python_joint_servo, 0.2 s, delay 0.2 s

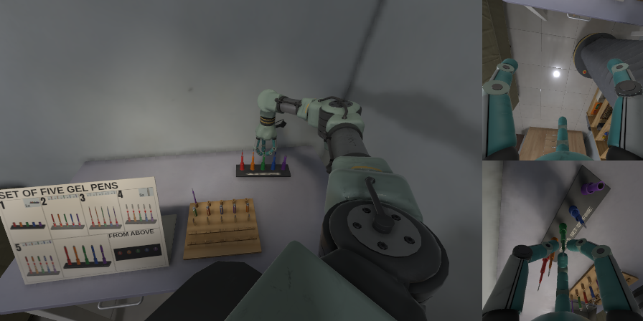R joints 78 67 -90 60 120 -94 -115, 480 -600 121, 0 1 -100, -72 70 1, 15, tips 0 -15 146, 14 8 146, -13 8 147. L joints 109 58 -80 126 -115 132 -67, 359 268 370, 0 1 -100, 0 -100 -1, 142, tips 0 82 147, 71 -41 147, -71 -41 147. Torso joints 376. Base. Head -45 42. Camera 85 -60 667, 52 -52 -67, -71 -71 0
right.servo_j([1.367, 1.162, -1.571, 1.048, 2.092, -1.634, -1.999])
right.gripper.move(0.015)
right.move_thumb(0.000, -0.015, 0.146)
right.move_index(0.014, 0.008, 0.146)
right.move_middle(-0.013, 0.008, 0.147)
left.servo_j([1.904, 1.016, -1.401, 2.198, -2.004, 2.307, -1.172])
left.gripper.move(0.142)
left.move_thumb(0.000, 0.082, 0.147)
left.move_index(0.071, -0.041, 0.147)
left.move_middle(-0.071, -0.041, 0.147)
torso.move(0.376)
base.move(0.000, 0.000, 0.000)
head.move(-0.783, 0.734)

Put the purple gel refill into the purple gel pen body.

right.servo_j([1.476, 1.204, -1.568, 1.267, 2.124, -1.778, -1.765])
right.gripper.move(0.016)
right.move_middle(-0.014, 0.008, 0.147)
